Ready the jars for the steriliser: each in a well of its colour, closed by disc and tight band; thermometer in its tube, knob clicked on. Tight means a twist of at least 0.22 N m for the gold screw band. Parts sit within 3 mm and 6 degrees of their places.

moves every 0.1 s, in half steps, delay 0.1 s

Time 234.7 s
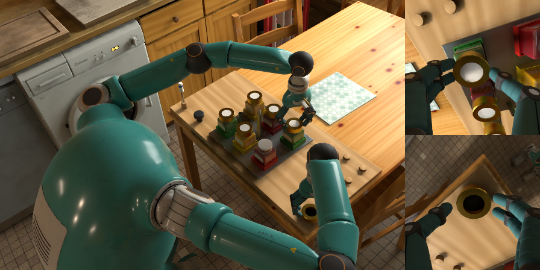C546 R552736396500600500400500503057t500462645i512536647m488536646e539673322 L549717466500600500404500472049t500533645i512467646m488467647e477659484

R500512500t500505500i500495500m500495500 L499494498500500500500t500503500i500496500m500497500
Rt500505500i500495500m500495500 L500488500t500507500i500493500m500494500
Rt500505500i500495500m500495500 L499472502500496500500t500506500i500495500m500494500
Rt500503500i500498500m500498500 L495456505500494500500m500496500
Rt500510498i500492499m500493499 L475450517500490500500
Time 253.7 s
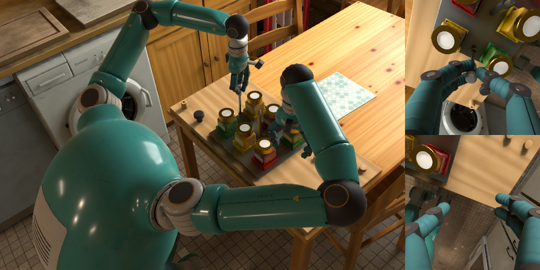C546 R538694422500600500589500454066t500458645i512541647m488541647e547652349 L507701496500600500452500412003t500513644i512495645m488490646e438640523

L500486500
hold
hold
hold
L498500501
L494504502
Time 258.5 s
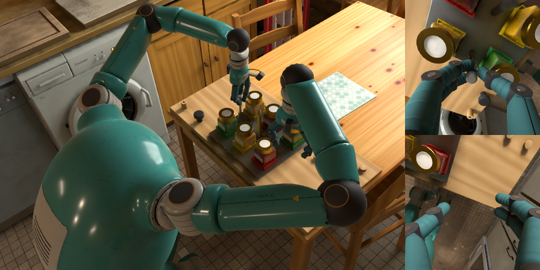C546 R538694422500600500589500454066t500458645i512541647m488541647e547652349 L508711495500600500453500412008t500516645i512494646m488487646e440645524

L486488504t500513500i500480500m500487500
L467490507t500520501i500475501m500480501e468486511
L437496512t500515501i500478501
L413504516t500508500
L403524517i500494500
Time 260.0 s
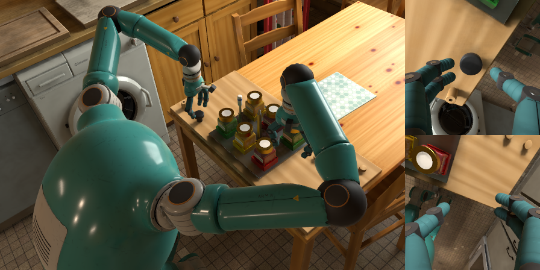C546 R538694422500600500589500454066t500458645i512541647m488541647e547652349 L469726502500600500452500412051t500535645i512466647m488467647e405649536

L502516499t500496500i500504500m500505500
L502530499t500495500i500505500
L500532500t500495500i500505500m500505500
L500524500t500495500i500505500m500506500
L500514500t500495500i500505500m500506500
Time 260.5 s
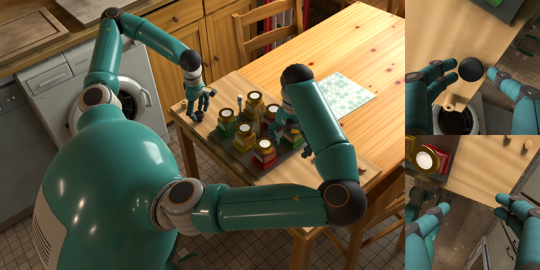C546 R538694422500600500589500454066t500458645i512541647m488541647e547652349 L469732502500600500452500412041t500530646i512471647m488472647e407652537

Lt500495500i500505500m500506500
Lt500495500i500505500m500500499
Lt500499500i500505500m500499500
Li500502500
Lt500490497i500507498m500509498
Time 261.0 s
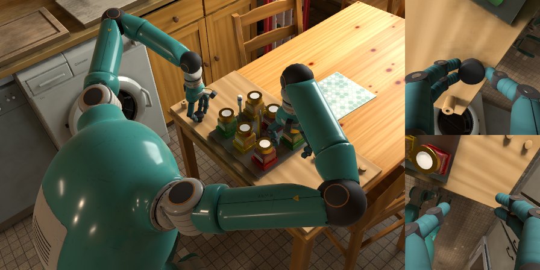C546 R538694422500600500589500454066t500458645i512541647m488541647e547652349 L469733502500600500452500412034t500526646i512476647m488474647e407652537

L500496500t500482494i500513496m500515496
L500488500t500487496i500509497m500511497
L504470499t500486496i500511497m500512497
L511452495t500484494i500513496m500514496
L528438487t500482493i500514495m500515495e518472489
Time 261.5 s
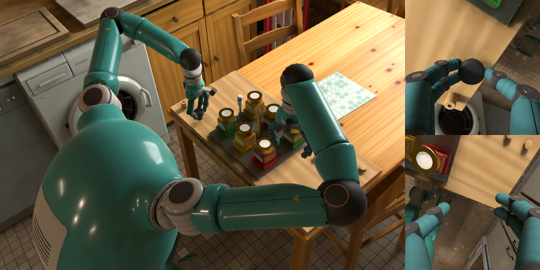C546 R538694422500600500589500454066t500458645i512541647m488541647e547652349 L470727502500600500452500412030t500524645i512477647m488476647e407650537

L544426478t500481493i500515495m500516495e539464482
L554422471t500481493e550462479
L560424470t500480493i500515495e554466478
L568432466m500517495e565470473
L573442462t500479492i500516495e572472467
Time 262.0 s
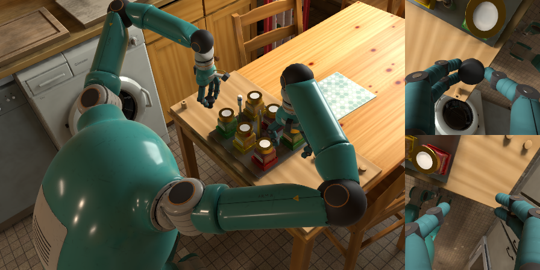C546 R538694422500600500589500454066t500458645i512541647m488541647e547652349 L484707494500600500452500412030t500524645i512477646m488477646e420641531

L581458460e579476461
L586468457i500517494m500518494
L590474456t500478491
L590474456m500519494
L586478457t500476490i500519493m500520493
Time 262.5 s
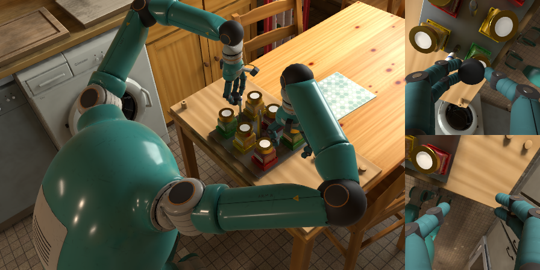C546 R538694422500600500589500454066t500458645i512541647m488541647e547652349 L507698483500600500452500412029t500524645i512477646m488477647e442637519

L580482458t500475490i500520493m500521493e570498442
L564490467e553498451
L546496478
L524500490
hold
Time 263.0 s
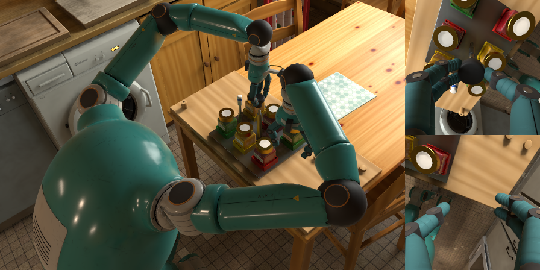C546 R538694422500600500589500454066t500458645i512541647m488541647e547652349 L522695475500600500452500412029t500523645i512478646m488477647e455638507

hold
hold
L498510501
L500522500
L500528500
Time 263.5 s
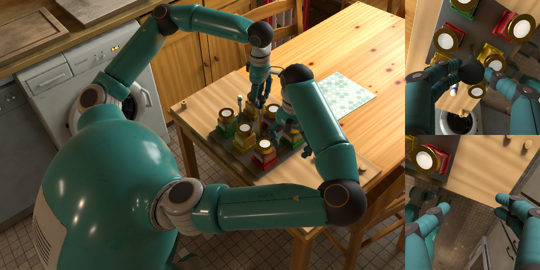C546 R538694422500600500589500454066t500458645i512541647m488541647e547652349 L522697475500600500452500412029t500523645i512478646m488477647e455638508

L500528500
L500518500
L500506500
hold
hold
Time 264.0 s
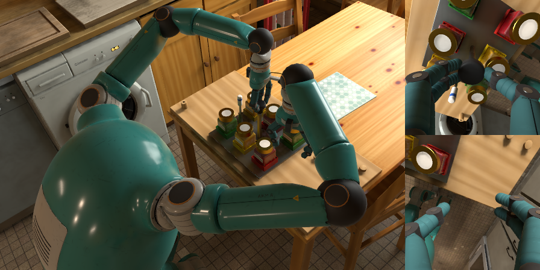C546 R538694422500600500589500454066t500458645i512541647m488541647e547652349 L522701475500600500452500412029t500523645i512478646m488477647e456640509

L500508500
L500516500
L500520500
L500518500
L500522500
L500526500
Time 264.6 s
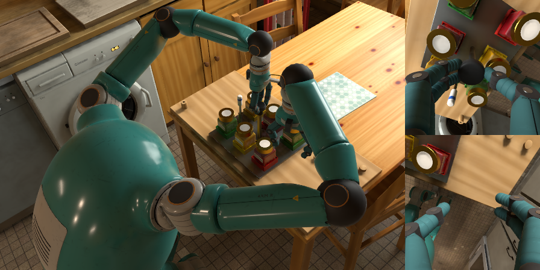C546 R538694421500600500589500454066t500458645i512541647m488541647e547652349 L522703475501600500452501412029t500523645i512478646m488477646e456641509

hold
L501524502
L501524502499500502500
hold
L500522500
L500512500
L500502500
L500496500
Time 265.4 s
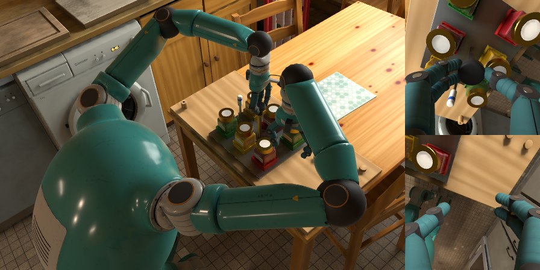C546 R538694422500600500589500454066t500458645i512541647m488541647e547652349 L522703475501600500452500412029t500523645i512478646m488477646e456641509

L500494500
L500492500
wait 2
L500496500t500487495i500510497m500510497
L500498500500498500500t500499500i500500501m500501500
Lt500501500i500498500m500498500
Lt500502500i500497500m500497500
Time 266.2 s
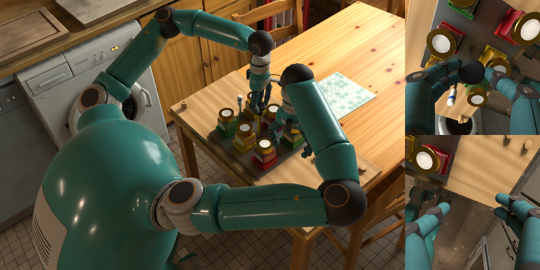C546 R538694422500600500589500454066t500458645i512541647m488541647e547652349 L522703475500600500453500412031t500525645i512477647m488476647e456641509

L500498500t500503499i500497499m500497499
L500492500t500508500i500492500m500493500
L499474502i500492500m500493500e491484496
L494456508e487478497
L477448525e470476512
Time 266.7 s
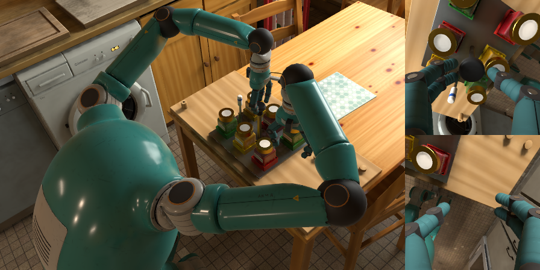C546 R538694422500600500589500454066t500458645i512541647m488541647e547652349 L522699476500600500453500412047t500533646i512469647m488469647e455638509

L462454543e456478528
L453468556e446486539
L448482561e441494544
L439494568e432500549
L433498575e422502549
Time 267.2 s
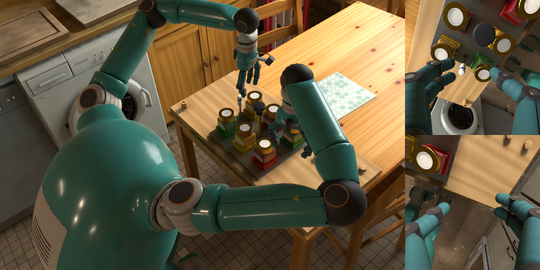C546 R538694422500600500589500454066t500458645i512541647m488541647e547652349 L511690489500600500453500412050t500534646i512467647m488467647e440635519

L430500580
L431498578
L433500575
L436500573
L449500559e441508520
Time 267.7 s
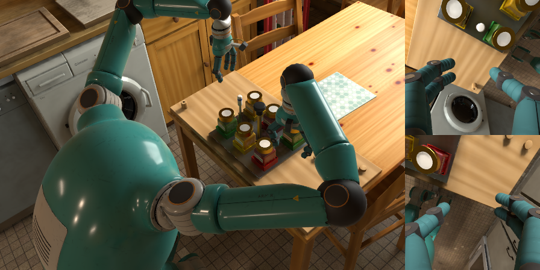C546 R538694422500600500589500454066t500458645i512541647m488541647e547652349 L492690509501600500453500412050t500534646i512467647m488467647e419639530

L465500540e461504510
L482498519e480500503
L494500508
hold
hold
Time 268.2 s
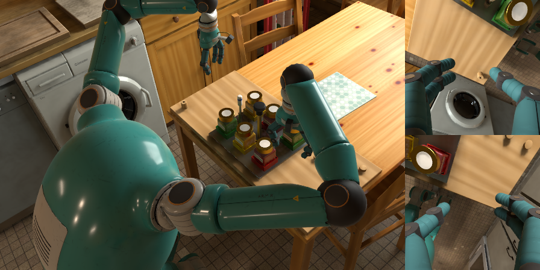C546 R538694422500600500589500454066t500458645i512541647m488541647e547652349 L486690517500600500453500412050t500534646i512467647m488467647e413639531

hold
hold
hold
hold
hold
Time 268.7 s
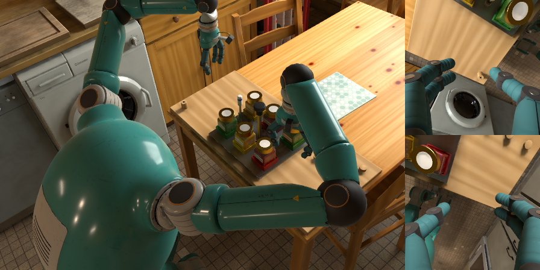C546 R538694422500600500589500454066t500458645i512541647m488541647e547652349 L486690517500600500453500412050t500534646i512467647m488467647e413639531

hold
hold
hold
hold
hold
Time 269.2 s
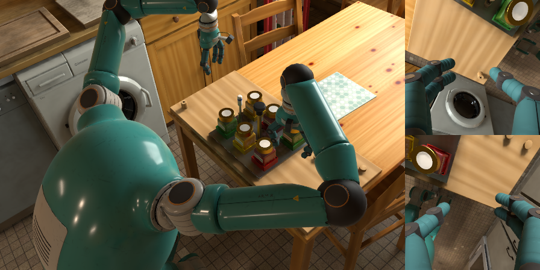C546 R538694422500600500589500454066t500458645i512541647m488541647e547652349 L486690517500600500453500412050t500534646i512467647m488467647e413639531

done
